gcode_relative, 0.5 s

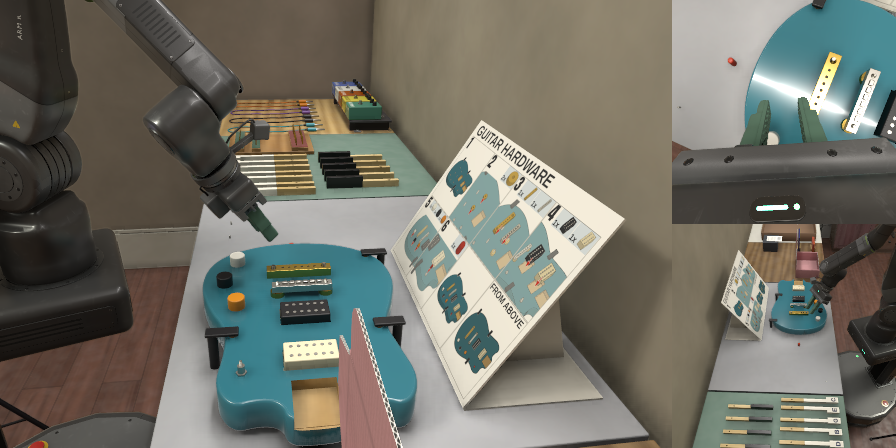R 385 -179 924, 53 11 -84, 15 -99 -3, 30. Camera 149 -919 1303, 40 81 -43, 90 -44 2

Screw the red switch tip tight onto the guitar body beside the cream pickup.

G91 G1 X54.5 Y69.8 Z-9.3 A-1.9 B13.5 C15.5 S30.2
